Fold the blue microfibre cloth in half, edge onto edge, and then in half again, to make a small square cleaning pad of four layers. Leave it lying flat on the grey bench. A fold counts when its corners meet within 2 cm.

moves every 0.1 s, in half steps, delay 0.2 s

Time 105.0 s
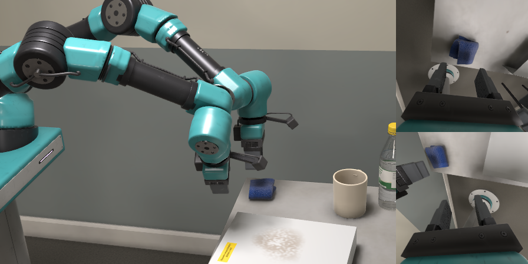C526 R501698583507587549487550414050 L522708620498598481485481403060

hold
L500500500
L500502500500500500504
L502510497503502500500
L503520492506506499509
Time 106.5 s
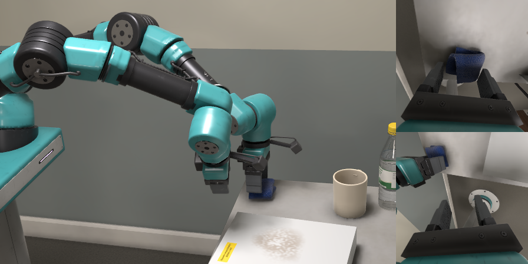C526 R501698583507587549487550414050 L524725617497599489473489404071

L500502500497500500500
L500502500496500502490
L500500500497500500490
L500500500500500500500
L500502500506500499503
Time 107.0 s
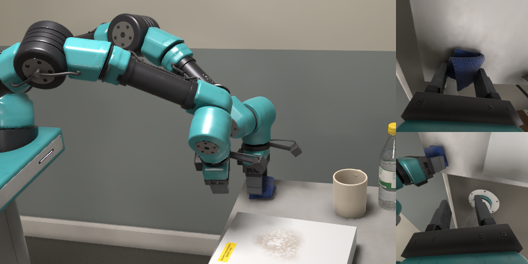C526 R501698583507587549487550414050 L524726617497599488473487405050

L500508500512500497500
L500508500516500495497
L500508500519500494500
L500506500516500495500
L500506500512500497500
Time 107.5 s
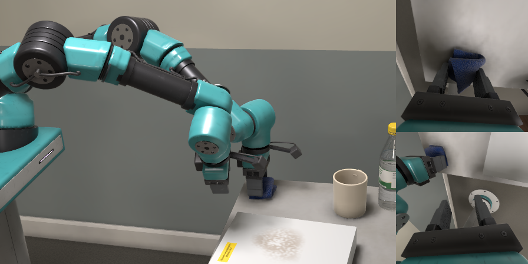C526 R501698583507587549487550414050 L524727617499600497473497404050

hold
L500506500
L500508500501500498503
hold
L499506502
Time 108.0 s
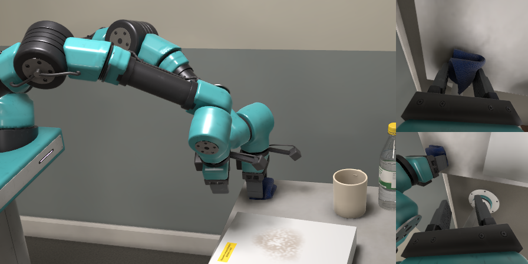C526 R501698583507587549487550414050 L524727617502600504472505404050

L499504502502498501497
hold
hold
hold
L502504504499500502508
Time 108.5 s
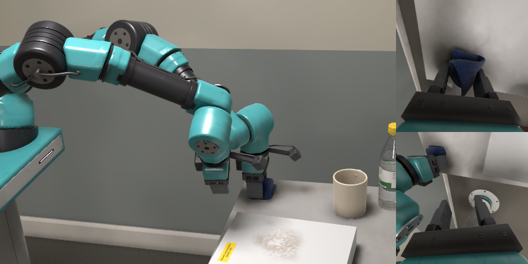C526 R501698583507587549487550414050 L524727617502600505473505404050

L502502507499500502509
L501494506497500500500
L500482503
L499468504
L498456503497500500500
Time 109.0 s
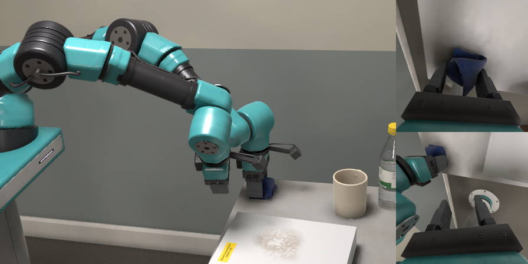C526 R501698583507587549487550414050 L524726618501600503473503404059

L498450503488494503500
L495452504478488506500
L492452507475486506500
L490456510475488506500
L493470510482492504500
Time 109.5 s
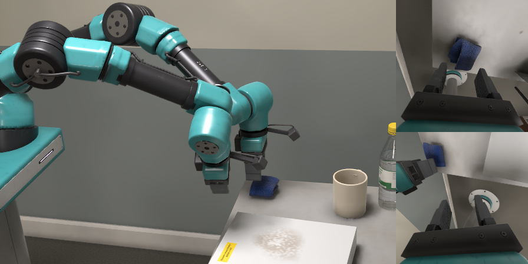C526 R501698583507587549487550414050 L523713619499599490480490403059

L495480506488494503500
hold
L499498502
hold
hold
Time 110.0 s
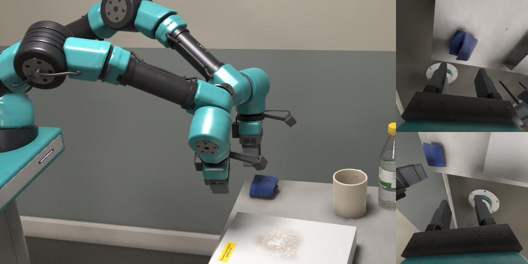C526 R501698583507587549487550414050 L522708621497598479485479403059

R492498497 L505500504496502502500
R486498492 L510502507490504503500
R474494485 L516504512483508502500
R464490481 L521506516478512506497
R458490479 L523508520474514508500
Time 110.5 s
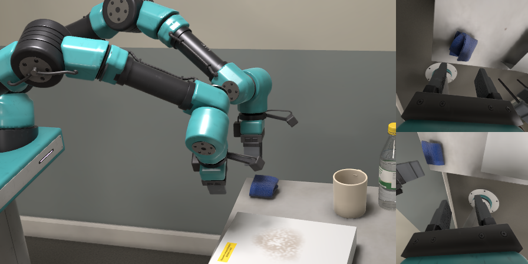C526 R496697580508587549487550414050 L524709623494595471481470406059

R457492477 L524510518472516507500
R456490479 L522510514472516507500
R455490476 L519512512471514508496
R458490479 L517516508473514509500
R460490480 L515520504473514509500
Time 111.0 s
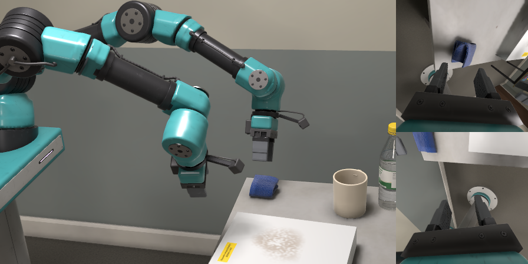C526 R486695575508587549487550414050 L530711626483585451473448419052

R471492485 L510528497473514509500
R481496488 L508532493473514512500
L504530488476512512500
R498500499 L501528488480510510497
L496520482489506504497
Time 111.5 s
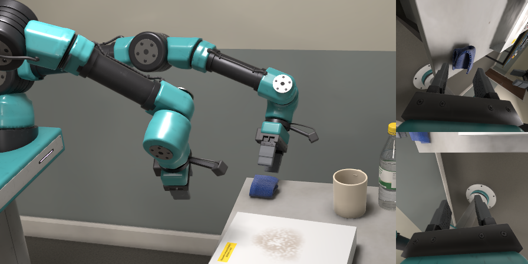C526 R479694571508587549487550414050 L532718626468568435470427439052

L490516477
L488506476
L492502481
L494494488
L496488495504498498500
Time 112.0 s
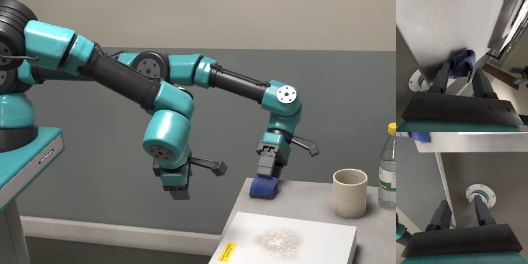C526 R479694571507587549487550414050 L530722620465564432469424443049

L498484493508498496500
L496482489512496494500
L494484488515496494500
L494484485513496492500
L496492489508496496500
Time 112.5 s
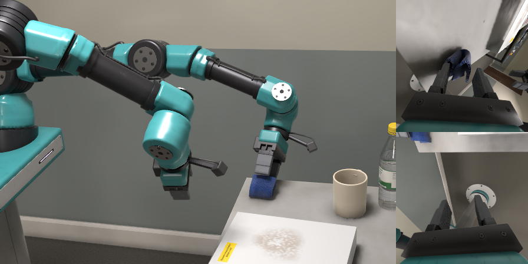C526 R479694571507587549487550414050 L529717618469571437468430436049

L500496497504498498500
hold
hold
hold
hold
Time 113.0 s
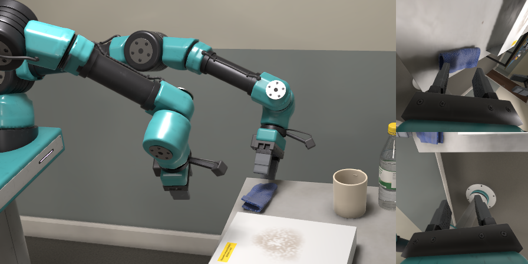C526 R479694571507587549487550414050 L529717616472574440468433433049

hold
hold
hold
hold
L503500500507500498497
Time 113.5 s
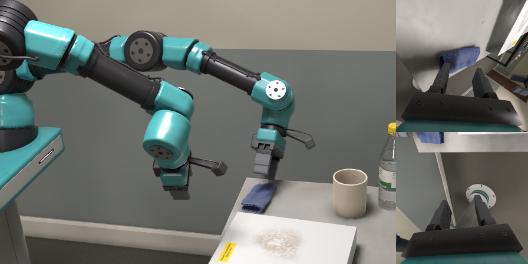C526 R479694571507587549487550414050 L529717616471574440468433433049

L507502498514498495500
L509506494520496490495
L512508497527496488489
L511506496530496487500
L511508496530496487493
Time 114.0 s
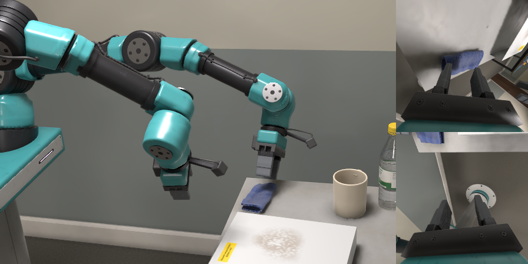C526 R479694571507587549487550414050 L531718616478584451465446423035

L512508497530496487500
L511508496530496487494
L508508496530494487500
L507508498530496487495
L508510499528496486500
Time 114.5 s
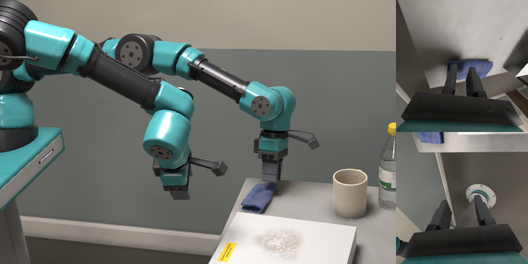C526 R479694571507587549487550414050 L533720615490596476464474410022

L507512498528496486500
L504514498523498490500
L501514498516500495500
L500510500510500497500
L497508500504498498500
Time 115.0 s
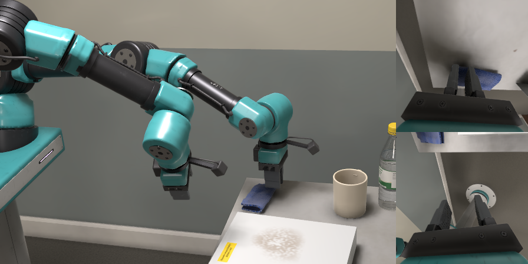C526 R479694571507587549487550414050 L535723614500600498465498406017

L496506502500496500500
L494506501500494500500
L492508501500492500500
L490506500500492500500
L492502501500492500500
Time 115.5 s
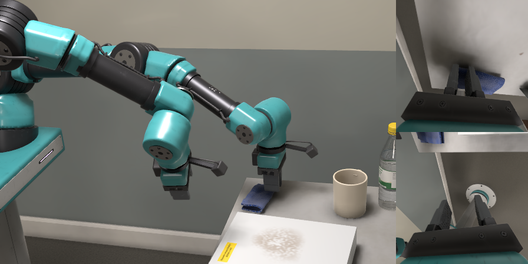C526 R479694571507587549487550414050 L534725615500600500469500405017

L494500501500494500497
L497500500500498500496
hold
L500500500500500500503
hold
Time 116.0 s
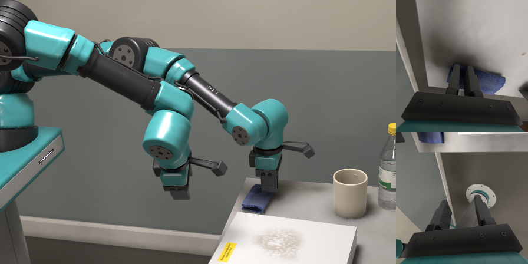C526 R479694571507587549487550414050 L532725615500600500473500404013

hold
hold
L497502500
L496502502500498500500
L494500501
L494500501500496500500
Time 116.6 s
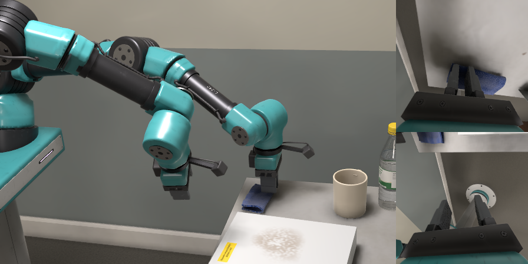C526 R479694571507587549487550414050 L532726615500600500473500404016

L493502502
L493502502500496500500
L497502500
L498506499
L500508500
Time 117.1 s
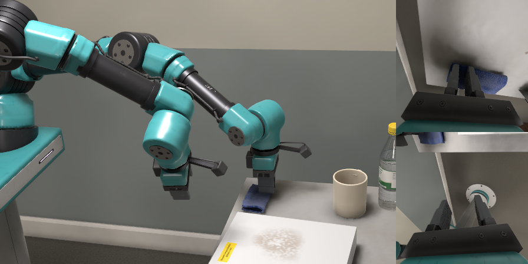C526 R479694571507587549487550414050 L530726615500600500476500403016

L500506500
hold
hold
L500494500500502500500
L500488500500504500504
L499480494500506500500
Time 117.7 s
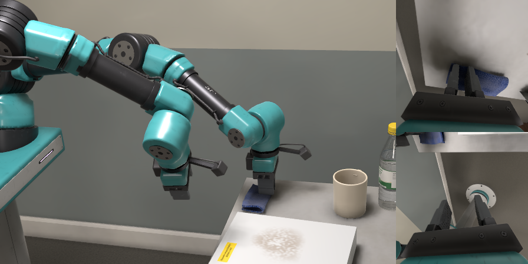C526 R479694571507587549487550414050 L530727615500600500476500403016

L498476489500510500505
L498480486500510500500
L498488489500508500500
hold
L500498497500502500500
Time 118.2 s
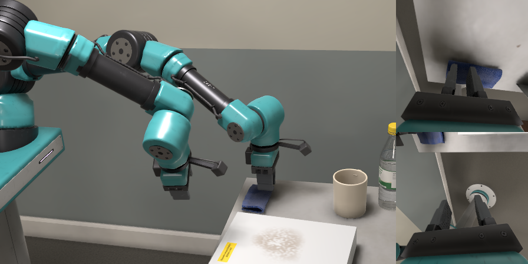C526 R479694571507587549487550414050 L530722613500600500469500405022

hold
hold
L500502497500500500506
L498502493500500500518
L496502489
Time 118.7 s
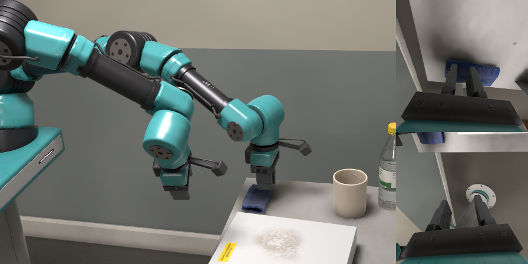C526 R479694571507587549487550414050 L530721612500600500468500405022

L494502485500498500522
L495504484
L496506485
L497508490
L498510496
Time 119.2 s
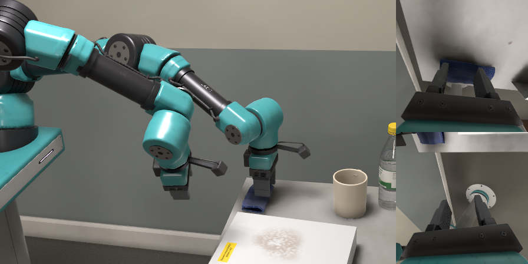C526 R479694571507587549487550414050 L529722609500600500469500405055

L498510499
L497510500
L493508502
L490506503
L490508503
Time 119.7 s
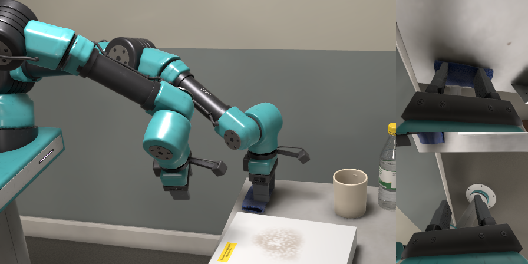C526 R479694571507587549487550414050 L528725608500600500469500405055

L493510502
L499508502
L500504500
L500504500500512500500
L500502500500526500500
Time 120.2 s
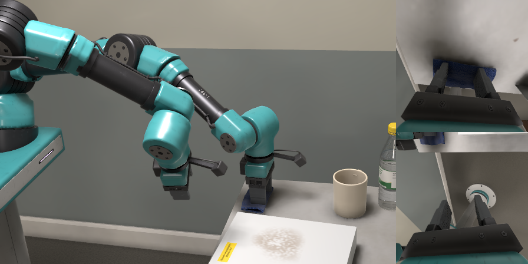C526 R479694571507587549487550414050 L526727608500600500469500405055

L500502500500540500500
L500502500500552500500
L500502500500566500500
L500502500500576500500
L500500500500580500500
